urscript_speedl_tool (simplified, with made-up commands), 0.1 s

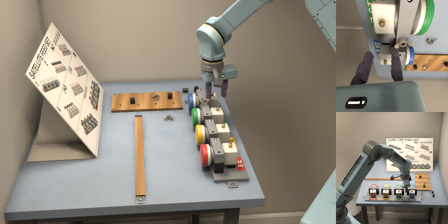R 127 593 1148, -1 100 0, -95 -1 -33, 40. Base. Camera 692, 0 49 87, 100 1 0

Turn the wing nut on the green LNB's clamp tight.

speedl(in_tool([0.093, 0.029, 0.005, -0.01, -0.02, 0.33]), a=5)
rq_move(115)
set_base([0.000, 0.000, 0.00])
